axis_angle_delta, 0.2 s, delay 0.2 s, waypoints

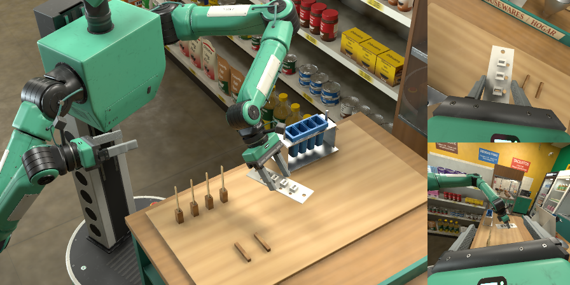R 425 -283 376, 39 92 -7, 86 -34 38, 110. L 679 19 147, 57 -1 -82, -1 -100 0, 57. Base. Camera 1349 -999 1316, -51 57 -64, 78 63 -5

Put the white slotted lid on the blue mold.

right position: 0.0 0.1 0.0; rotation: -0.77 -0.64 -0.04 0.1
left position: -0.7 3.4 1.1; rotation: 0.02 0.02 1.00 17.7; gripper: 5.1
base: 0.0 -0.1 0.0
